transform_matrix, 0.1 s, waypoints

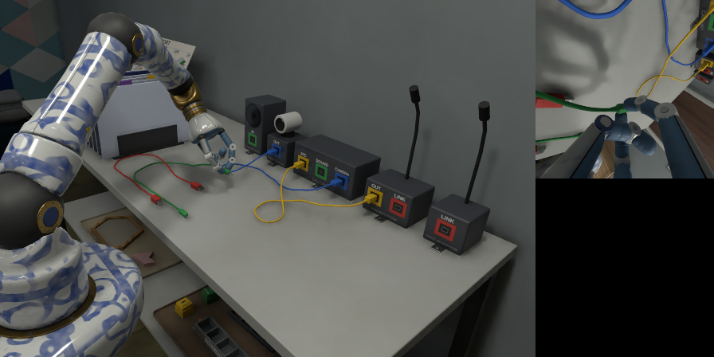R 543 174 70, 10 -64 -77, 12 -76 64, 17, tips 0 28 102, 11 0 143, -11 0 143. Base. Camera -18 -616 513, 60 67 -44, 75 -65 4
matrix: 0.988 0.117 0.105 0.543 0.156 -0.756 -0.635 0.174 0.005 0.644 -0.765 0.070; gripper: 0.017; thumb: 0.000 0.028 0.102; index: 0.011 0.000 0.143; middle: -0.011 0.000 0.143
base: 0.000 0.000 0.000

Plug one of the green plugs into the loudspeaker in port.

matrix: 0.951 0.235 0.199 0.558 0.308 -0.721 -0.620 0.192 -0.002 0.651 -0.759 0.081; index: -0.010 -0.002 0.130; middle: 0.011 -0.003 0.131
